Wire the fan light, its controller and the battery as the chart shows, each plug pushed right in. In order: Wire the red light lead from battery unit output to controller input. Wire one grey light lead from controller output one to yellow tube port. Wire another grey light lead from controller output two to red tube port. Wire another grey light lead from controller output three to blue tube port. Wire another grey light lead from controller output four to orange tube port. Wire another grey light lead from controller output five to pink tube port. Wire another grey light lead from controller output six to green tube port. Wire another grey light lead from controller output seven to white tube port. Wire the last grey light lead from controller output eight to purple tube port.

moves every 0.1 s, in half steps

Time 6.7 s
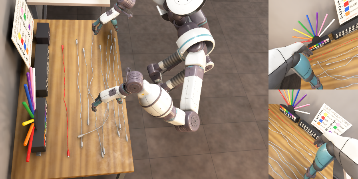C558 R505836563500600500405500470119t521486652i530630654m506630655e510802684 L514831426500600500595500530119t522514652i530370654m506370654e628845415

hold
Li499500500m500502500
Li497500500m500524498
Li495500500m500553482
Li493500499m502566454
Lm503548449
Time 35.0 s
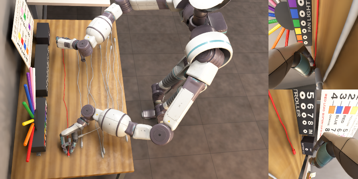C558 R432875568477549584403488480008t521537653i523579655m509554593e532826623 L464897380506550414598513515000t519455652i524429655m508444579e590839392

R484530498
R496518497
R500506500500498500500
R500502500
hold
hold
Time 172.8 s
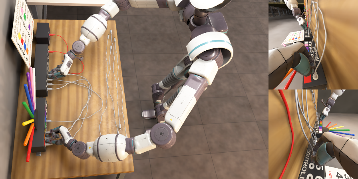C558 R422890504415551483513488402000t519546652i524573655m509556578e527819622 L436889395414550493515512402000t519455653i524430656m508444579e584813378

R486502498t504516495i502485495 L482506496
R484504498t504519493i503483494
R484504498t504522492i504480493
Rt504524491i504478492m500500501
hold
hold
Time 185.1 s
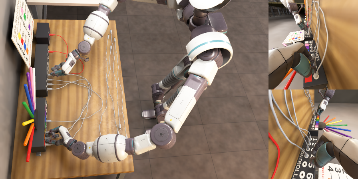C558 R428880506413550500493487401006t521539653i523577655m508555593e521802624 L435888394414551492517512402000t520454651i524427655m509444578e584813377

R573464560502538498500e505456541 L485476504500480502500t500504500i500498499
R572470566502538498500e515478542 L501460506499470504500t500504500i499497500
R571478570500538498500e521494541 L529452510497464506500t499503500i498494501
R571484572500536500500e521504537 L554454515497464508500t499500500i498494502
R564488565502532500500e518510529 L566464517497470508500t500500501m500500502
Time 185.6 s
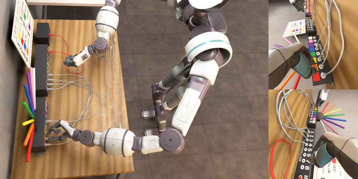C558 R447873525419551528460488409006t521539653i523577655m508555593e525796636 L440879396418548469541512410004t520459652i524424654m509444578e598813371

R555492556502528500500e515512522 L561472514495474507500t501501501m500502509
R546492552502528500500e514510518 L555478513495476509500m500501506
R545496556502528500500e514512516 L556486515495474509500m500501509
R551496559502530502500e516514518 L562488516495472509500t500501501m500500506
R558496566500532502500e518518518 L570486517493470509500m500500506
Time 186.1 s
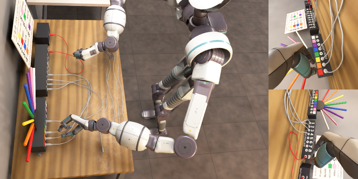C558 R462871542428550548439488422006t521539653i523577655m508555593e530798642 L457873399425541448561512421005t521460653i523423655m509446589e618827372

R561498575500536500500e519520521 L578486520491466509500
R564500579502538500500e521522521 L582490523493462507500m500500502
R564504581502538500500e522522519 L582492523495462505500e543544526
R562506581502538500500e524520519 L582494523496462503500e535540525
R562510583502538500500e524524519 L582498523498462502500
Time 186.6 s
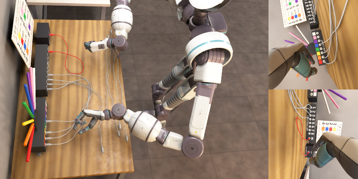C558 R478871561445551566419488443006t521539653i523577655m508555593e536803649 L477870403441535427580512441006t521461654i523423655m509446592e631839377

R562510581502538500500e526524520 L582502523500462500500
R562514583502538500500e528524520 L580504523502462498500
R551512569502532502500e522518517 L564500517504468499500
R533510543502522500500e513514508 L541504511502480498500
R517506522502514500500 L521506507502488498500
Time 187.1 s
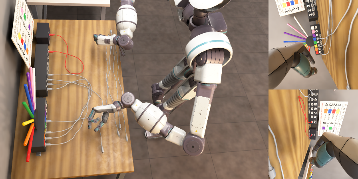C558 R494874582468551580406488469006t521539653i523577655m508555593e543808654 L498870408466537414594513468006t521461654i523423655m509446593e637848384

R510504515502510500500 L516504504502490498500
R512508516500508500500 L518506504502490498500
R512506514500508500500e531536512 L518502504502492500500
R514504516500508500500e558568520 L518500504502492500500
R514506520500508500500e570578521 L518502504500492498500
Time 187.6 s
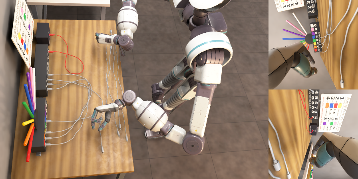C558 R498875587476551583403488479006t521539653i523577655m508555593e550815657 L503871409474539412596513477006t521461654i523423655m509446593e638851387

R513504522502506500500e568570517 L518502504502492498500
R513504522502508500500e569566513 L518500504502490500500
R517508524502510502500e574570508 L524504505504488501500
R520510529502512502500e578572504 L529506508504486499500
R522510531502512500500e577566500 L533506506504484499500
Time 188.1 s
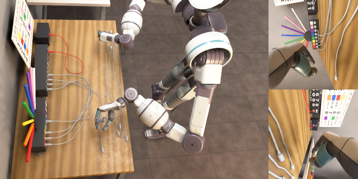C558 R502877594484551585401488488006t521539653i523577655m508555593e569834660 L510872410482542411598512486006t521461654i523423655m509446593e639854390

R520508529502512500500e571558497 L531504506504484501500
R522510529502512502500e570554493 L539508509504482501500
R524512531502514502500e572556489 L559514512506474499500
R522510531502514500500e562546488 L571518513508466499500
R514506520502510500500e538526491 L571520515506464501500
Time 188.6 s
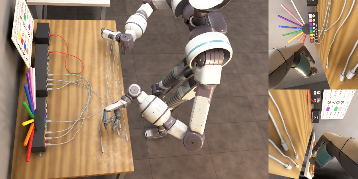C558 R509880602495551586401489501006t521539653i523577655m508555593e588849658 L524875412501548412599513508006t521461654i523423655m509446593e643861398

R505502509e515510496 L561518514504468501500
L545518510502474500500
L529514506500482500500e514532546
L516506502498490500500e516528545
L510504501e512518532
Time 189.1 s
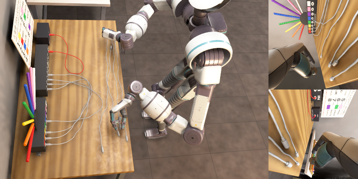C558 R510880603496550586401488503006t521539653i523577655m508555593e590850658 L536879415518550415595513527006t521461654i523423655m509446593e647869410

Le504506513
L500502500
hold
L500502500500498498500
hold
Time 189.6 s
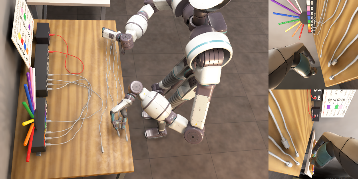C558 R510880603496550587401488502006t521539653i523577655m508555593e590850658 L536879415519549415595513528006t521461654i523423655m509446593e648870412

L500498502500500500500
L500500500
hold
hold
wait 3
R502498500
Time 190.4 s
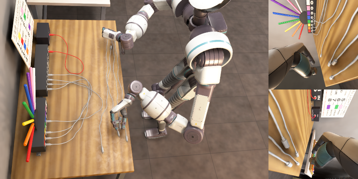C558 R510880603496550586401488502006t521539653i523577655m508555593e590850658 L536879415519549415595513528006t521461654i523423655m509446593e648870412

R506494501e508504499 L500498502
Re510506497
hold
L502500500
hold
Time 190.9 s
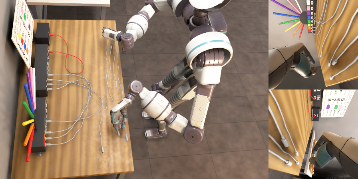C558 R510879603496550586401488502006t521539653i523577655m508555593e591851658 L536879415519549415595513528006t521461654i523423655m509446593e648870412

hold
R498508500t500499500i500502500e509508495 L500510500500502500500t501502500i500498500
R496522499e517516490 L500524500500504500500
R496540501e530526486 L502540500500508500500
R494550503500498500500e539532481 L502548500500510500500
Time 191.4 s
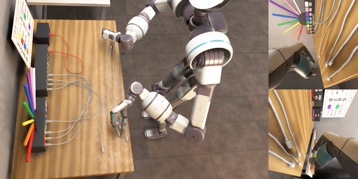C558 R510884604496550586401488503008t521538653i524578655m508555593e594854655 L536883415516549414596513525008t522462654i523422655m509446593e650870411

R494554501e545536478 L502556498500510500500
R496554499500496500500e546534476 L500554500500508500500
R498548500e543530477 L500548500
R500540502e528520484 L500538500
R500526502 L500524500
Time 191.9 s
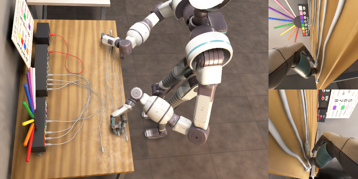C558 R509897604495550586401489501008t521538653i524579655m508555593e605862649 L536896415512549414597512520008t521462654i523421655m509446593e654869411

R500512502 L500512502
R504506501 L500508500
R506504501t504499501
R506504501t505498501 Lt506501500
R506504501t506497501 Lt507501500
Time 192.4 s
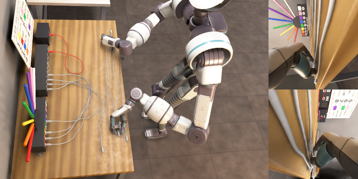C558 R509898604495550586401488501006t518540652i523579655m508555593e606862649 L536898415512549413597512520008t517462653i523421655m509446593e654869411

R506504501t506495502
Rt507494502 Lt509501501
Rt507493502
Rt508492502 Lt510502501
Lt510502501
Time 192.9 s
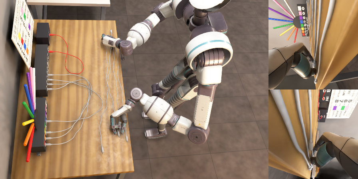C558 R510898604495550586401488501005t518541652i523579655m508555593e606862649 L536897415512549413597512520008t518462653i523421655m509446593e654869411

Rt506497502i500498500 Lt507500501i500503500
Rt503502501i500494500 L500506500t504496501i500506500
R502506500t503503501 L500508500
Rt503504501i501494500 Lt504494500i501507499
Rt503505500i501492499 Lt504493500i501509499
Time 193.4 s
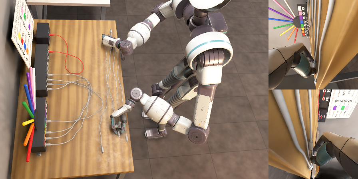C558 R510898604495550586401488501001t518543653i523576656m508555593e606862649 L536898415512549413597513520005t517460654i523424656m509446593e654869411

Rt503506500i501491499 Lt504493500
Ri501490499 Lt504494500i502509499
Rt504508498i502490497m500500499 Lt504496499
Rt504515495i503483494m500499496 Lt504489496i502515495m500500498
Rt505521492i504477490 L500506498502500498500t505483494i504522492m500501496
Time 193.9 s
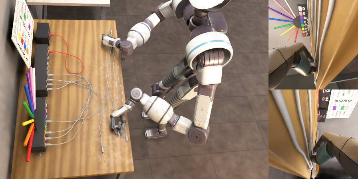C558 R510898604494550586401488501000t519547654i524574656m508555592e606862649 L536897415511549413597513520000t518455653i524426657m509446592e654869411

R500498500t504519493i504477491m500500496e506504497 L500498498t505481494i504524491
R500488500t504519493i504476491m500500496e513508494 L500488500t504482494m500500496
R498468498498496500500i504477492m500500496e517506496 L496466503502506500500m500500496
R491450495498488500500t504515496i503483495m500500496e509492509 L487444508500512500500t504486496i503516495m500500496
R481438487498478502500t504510498i502488497m500500496e492476527 L471436518500520500500t503491497i502511496m500500496
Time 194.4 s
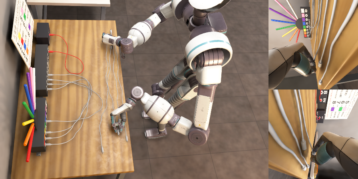C558 R509893603493551586401488499000t518546653i524572656m508554586e608863649 L535893416508550414598513517000t519454653i524429656m509446586e654868408

R468434482498470502500t504511497i502487496m500500496 L454436528500528502500m500500496
R453442476498466502500m500500496 L439442536498532502500t503490497i502512496m500500496
R441448470498464502500t503515495i502486495 L430450541496534503500t503486496i502514496e457484474
R436460465496464501500t503517495i502484495m500501497 L426464545496534503500t503484495i502515495m500499498e453484476
R432468465496464501500t504519494i503482494 L424472544496534503500t504483495i503517494m500499498
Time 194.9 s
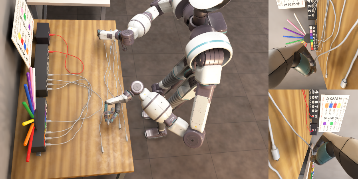C558 R495877595465552578406486468000t519546654i524572656m508555580e601854658 L517876426482547414598515487000t519455653i524429656m509446580e644864402

R430476465496462503500t504520493i503480493 L420480544496536503500t504481494i503519493m500498498
R428480464496462503500t505522493i504478492e466460528 L419484546497536506500t504479493i503520492
R426484464496462501500 L419486546499536506500
R424486464496462501500 L417488546499536506500t505479493
R424490464496462503500 L418492544499536504500t505480494e450478479
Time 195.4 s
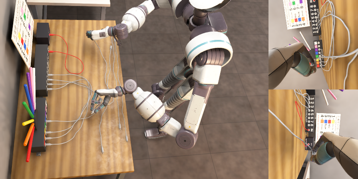C558 R477871586443553563421483442000t519546654i525572656m508555579e592846663 L497871437456543421590517460000t518455653i524430655m509444578e631861399

R424490464496462503500 L418492544501536504500e449474477
R422492466494460501500 L416492543503538504500
R422494468494460501500 L414494541506538503500
R422496467496462501500e450452514 L414494541508538501500
R422498466496462501500e442450509 L414494541508538499500
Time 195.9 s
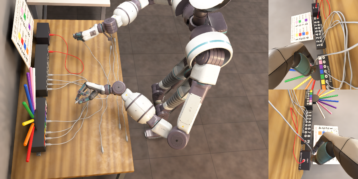C558 R454868574423552536448479417000t519546654i525572656m508555579e581837665 L471868451430542442570521431000t518455653i524430655m509444578e616855395

R417498469496462501500e443454503 L412498539508538497500
R419502469494460501500e442456496 L410500537508538497500
R419502471494462501500e434450493 L411500535508536497500
R419504473496464501500 L411502531507536495500
R423508476496466501500 L416506525507534495500
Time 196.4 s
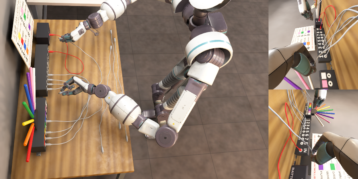C558 R432868564414551507478476405000t519546654i525572656m508555579e564825664 L447869463417547470545524414000t518455653i524430655m509444578e595842391

R428508480496468501500 L419504520506532497500
R432510483496468499500 L425510516506532497500
R433512487496470499500 L426510510504530497500
R436514494498472500500 L429514503504526499500
R448520495498476500500t505518494i502481493 L442518498502524498500
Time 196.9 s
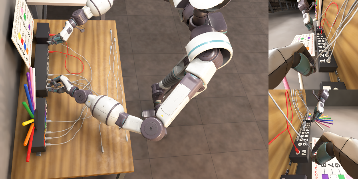C558 R416871558415549483503473404000t519546654i525572656m508555579e544809655 L428870468413548492523527406000t518455653i524430655m509444578e572821391

R460516499498482500500t506520493i503479492 L456520494502520498500
R478512497500488500500t505518494i502481493 L474510495500512498500
R492506499t505513496i501487496m500501500 L492508497500506498500t505482494i503517494
R500502500t504511497i500489497 Lt505488497i502511497
L502502500t505489497i502509497
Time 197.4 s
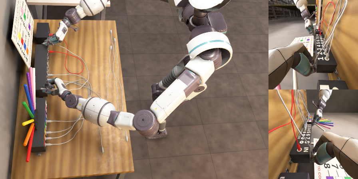C558 R408874557417549473515473405000t520546654i524572656m508556578e538807649 L420874467413549504512528405000t518455653i524429656m509444578e563812393

Lt504489497i501510497
R500502500
hold
hold
hold
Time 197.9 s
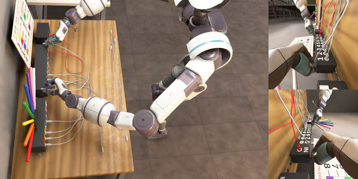C558 R408874557417549473515473405000t520545654i524572656m508556578e538807649 L420874468413549504512528405000t520455653i524428656m509444578e563812393

R500502498506498501500t502510497i501491497 L500504502502500500500t502492498i501509498
R499506496512498502500t502508498i501492498m500499501 L498510502504500501500t502494498i501507498m500500502
R499508496510500501500t502507498i501493498m500499503 L500512500i501506498m500501503
R500512498i501493498m500499504 L500510498t501495499m500501504
R502510500m500499504 L500510500m500501504
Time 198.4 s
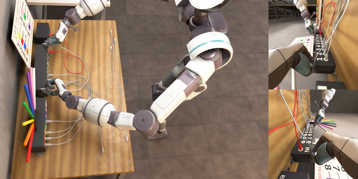C558 R408875557417549475516478404000t519546654i524573656m508555582e537805648 L420875468413549505511530405000t518455653i524427656m509445582e563814394

R500510502m500499503 L498512500t502495499
Rm500500502
Rt503505499m500500502 Lt504495499m500500502
Ri501493498m500500502 Lt504496499i501506498
Rm500500502 Lm500500502
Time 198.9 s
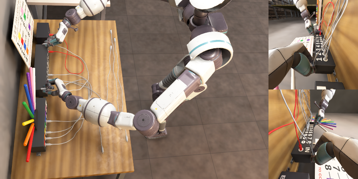C558 R408875557417549475516478404000t518546654i524574656m508554586e537806648 L420876468413549505511530405000t518455653i524427656m509445585e563815395

Rm500500502 Lm500500502
Rt503504499 Li501506499
Rt503506499i501491498m500500502 Lt503495499i501508498m500500502
Rt504512497i502485496m500500501 Lt504489497i502514496m500500501
R500504500t505519494i504478493m500500498 L498504498t505482494i504520493m500500498
R502498500t506522492i505475490m500500496 L500498498498500500500t505478493i504524492m500500496
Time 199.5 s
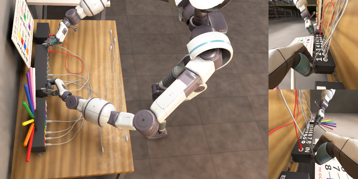C558 R409875557417549475516478404000t518547654i524573656m508554587e537806648 L420876468413549505511530405000t518455653i524428656m509445587e563815395

R508490501502500498500 L506492499496500499500i504523491
R527482495504500501500m500500496 L518482498494500499500m500500496
R546476486504500501500i501477491m500500496 L533472496494500499500t504482494i503520493m500500496
R560482461504500501500t505516495i499483494 L550478484492500499500t504487496i502513496
R563494436504498501500t506511497i499489496m500501497 L561490468492500499500t504489497i502510497m500499497
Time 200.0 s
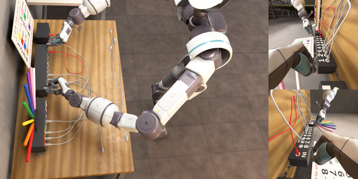C558 R417871553416550477515481403000t518546653i525572656m509554581e540802654 L427871467413549502512525404000t518455653i524429656m509445581e568810388

R554508414506498501500 L555504449492500499500
R539508402 L543510435492500499500t504486496i502513496
R529512399504500501500t504512496 L529512429492500499500t503484495i502516495
R525520402504500501500 L524518426492500497500t503486496i502514496m500500499
R518522408504500501500 L517522434492502497500t503489497i501511497
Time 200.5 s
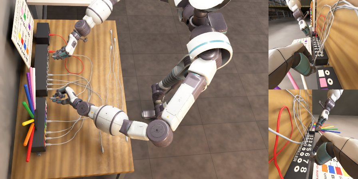C558 R428873528416550479516485402000t520545654i524572656m509556579e537808647 L438873450413550498512517402000t519455653i524429656m509444579e579805377

R515528417504500501500 L514532443492502499500
R510534439504500501500 L505534458494500499500
R505536462t502513497 L501534478496498499500i502512496
R500522484 L497520492496498499500
R501514496 L500512500
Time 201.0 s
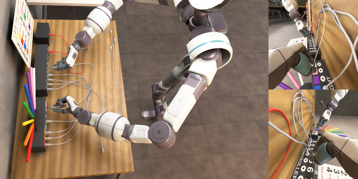C558 R430880514416550480516488402000t520545654i524572656m509556579e534816637 L440880440413550496512513402000t519456653i524429656m509444578e581805376

Rt503513496
hold
hold
hold
R500502500 L500502500
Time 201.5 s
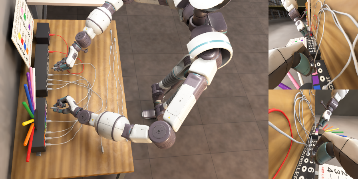C558 R430881514416550480516488402000t520546654i524573656m509556579e534816637 L440881440414550495512512401000t519456653i524429656m509444578e581805376

hold
hold
hold
R498510500502502500500 L498510500
R494520499 L496522499
R492528499500502500500 L492530501500498500500
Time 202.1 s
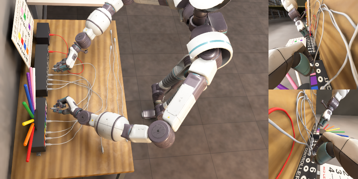C558 R429883514416550481515489402000t520546654i524573656m509556579e534818636 L439883440414550495512512401000t519456653i524429656m509444578e580807377

R490528501 L488530500500496500500
R490524501500504500500 L488526500
R488516500 L486518498500498500500
R488510498 L488510498
R488504498 L488508500
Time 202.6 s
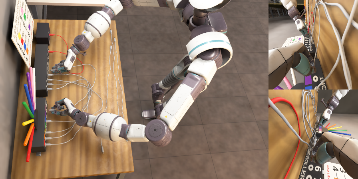C558 R426889514415550483513488402000t520546654i524572656m509556579e534822632 L436889440414550493514512402000t519456653i524429656m509444578e578811381

R488500496 L488504500
R488502498 L488502498
R490502501 L490500497
R494500499 L492500499
L496498499
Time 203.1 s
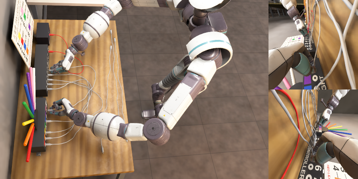C558 R424889513415550483513488402000t520546654i524572656m509556579e533822630 L433890440414551494514512402000t519456654i524429656m509444578e576811382

Lt502486496i502513496
Lt502488496i502511496
Rt502513496 Lt502487496i502512496
R498502500 Lt502484495i502515495
R496502501 L496500497t502488497i501511497
